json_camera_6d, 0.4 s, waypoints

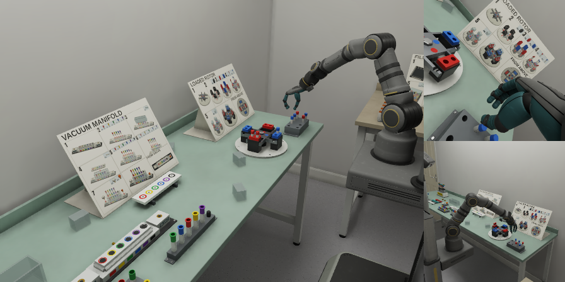R 376 -161 1684, 0 90 44, -85 -23 47, 21, tips 12 23 104, 20 56 105, 5 57 105. Base. Camera 1523, -1 -90 -43
{"arm": {"position": [0.376, -0.161, 1.684], "rotation": [-0.523, 0.377, -0.764, -0.852, -0.227, 0.472], "gripper": 0.021, "thumb": [0.012, 0.023, 0.104], "index": [0.020, 0.056, 0.105], "middle": [0.005, 0.057, 0.105]}, "base": [0.000, 0.000, 0.000]}

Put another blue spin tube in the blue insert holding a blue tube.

{"arm": {"position": [0.392, -0.123, 1.737], "rotation": [-0.524, 0.374, -0.765, -0.852, -0.224, 0.474], "gripper": 0.021, "thumb": [0.012, 0.023, 0.104], "index": [0.020, 0.056, 0.105], "middle": [0.005, 0.056, 0.105]}, "base": [0.000, 0.000, 0.000]}
